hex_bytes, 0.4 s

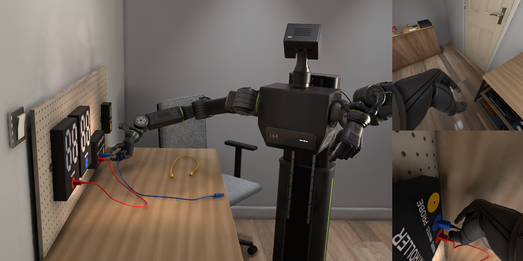R -338 565 1798, -56 4 -83, 5 100 1, 9, tips 13 24 104, 13 55 105, 6 37 62, -8 34 55, -18 33 50. L 398 373 1231, -47 84 29, 12 -26 96, 13, tips 12 -21 104, 13 -57 105, 6 -36 62, -8 -34 55, -18 -32 50. Base. Camera 654, 1 24 97, 100 -3 0

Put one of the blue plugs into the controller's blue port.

8037B780A800800800E45800800800800800800800800800800800800800800800800800800800800800D7B800800800800800800800800800800800800800800800800800800
